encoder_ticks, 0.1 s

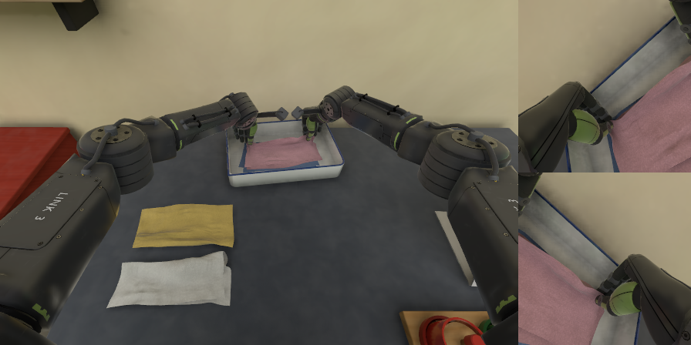R joints 78 19 -93 45 74 -41 19, 709 -162 38, 2 -1 -100, 97 23 1, 0, tips 14 37 125, 19 51 126, 4 50 125, -13 47 122, -28 49 109. L joints 79 3 -97 44 56 -51 57, 687 28 37, 1 0 -100, -100 0 -1, 0, tips 15 -40 123, 17 -52 126, 4 -49 125, -13 -47 122, -27 -49 109. Torso joints 408. Base. Head 0 50. Camera 102 -1 572, 64 0 -77, 0 -100 0
2935,2269,991,2558,2893,1587,2264,0,14,37,125,19,51,126,4,50,125,-13,47,122,-28,49,109,2947,2086,939,2552,2688,1464,2691,0,15,-40,123,17,-52,126,4,-49,125,-13,-47,122,-27,-49,109,408,0,0,2048,2048,2617

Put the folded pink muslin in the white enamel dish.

2934,2266,993,2551,2896,1587,2259,0,17,58,117,20,40,122,4,46,123,-13,49,122,-28,50,109,2946,2084,940,2547,2690,1466,2688,0,17,-54,117,20,-37,120,4,-47,123,-13,-48,122,-28,-51,109,408,0,0,2048,2048,2617
